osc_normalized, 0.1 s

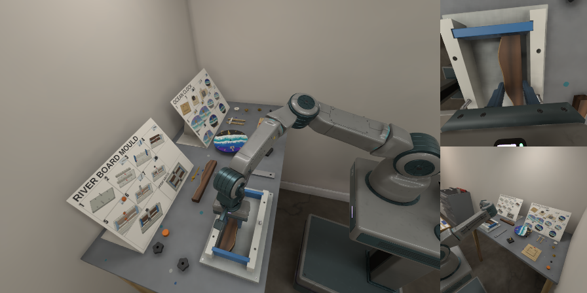R 546 355 42, 0 0 -100, 99 12 0, 38. Base. Camera 384 656 704, 38 -65 -66, -90 -43 -9

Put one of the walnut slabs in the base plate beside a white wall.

[0.000, 0.000, 0.000, 0.000, 0.000, 0.000, 0.04, 0.000, 0.000, 0.000]
